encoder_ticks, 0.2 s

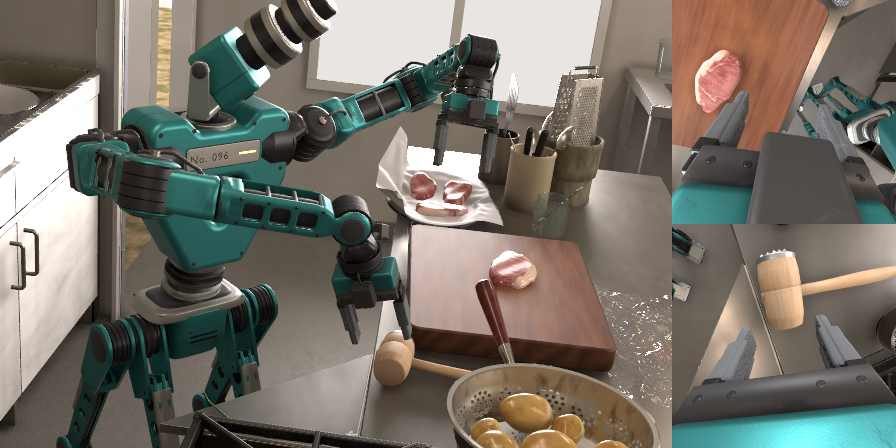R joints 104 15 -105 77 -68 62 -73, 525 28 996, 9 34 -94, 74 60 30, 73. L joints 42 101 -9 113 123 -96 -3, 325 378 1164, 26 -29 -92, -50 -86 13, 82. Torso joints 191. Camera 1563 -973 1749, -71 60 -37, 62 78 9
3230,2217,855,2927,1271,2757,1215,73,2531,3202,1949,3332,3442,956,2019,82,191

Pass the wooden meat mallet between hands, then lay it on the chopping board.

3207,2199,847,2908,1258,2740,1212,73,2529,3202,1951,3332,3442,956,2020,82,190
